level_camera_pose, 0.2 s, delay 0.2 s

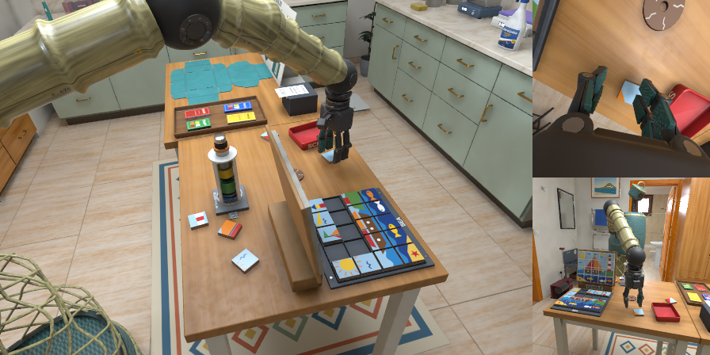R 165 597 842, -1 100 0, -54 0 84, 55. Base. Camera 653, -4 63 77, 100 6 0
R541649460499600500446500584055 B500500500

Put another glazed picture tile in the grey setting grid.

R543652468500600500456500590055
